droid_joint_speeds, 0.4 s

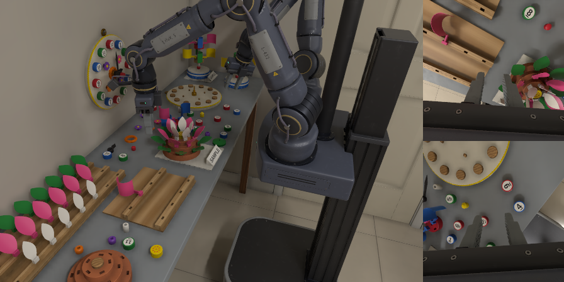R joints 18 10 25 139 -66 32 115, 351 -224 139, 32 -7 -95, -79 -58 -22, 36. L joints -14 30 -25 92 -9 60 18, 479 270 173, -5 -1 -100, 35 -94 -1, 29. Torso joints 526. Base. Camera 52 1056 680, 24 -81 -53, -95 -31 4

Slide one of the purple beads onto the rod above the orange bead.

[-0.14, 0.30, 0.16, 0.13, -0.86, 0.04, 0.43, 0.68, 0.58, -0.04, 0.08, -0.07, -0.07, -0.05, -1.12, 0.74, 0.002, 0.000, 0.000, 0.000]
